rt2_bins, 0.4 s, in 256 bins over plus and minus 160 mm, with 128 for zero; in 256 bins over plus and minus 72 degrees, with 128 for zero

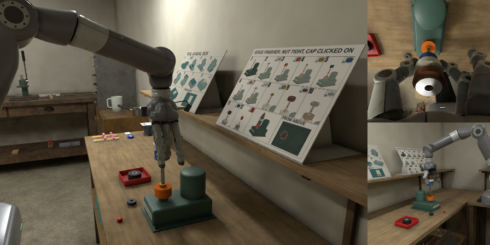R 581 173 240, 0 0 -100, -8 -100 0, 43, tips 0 -35 176, 30 95 176, 0 31 178, -30 95 177. Camera 264 -660 543, 42 88 -23, 90 -43 0

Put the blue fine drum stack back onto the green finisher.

0 128 128 116 128 128 128 209 128 128 128 128 128 128 128 128 128 128 128 128
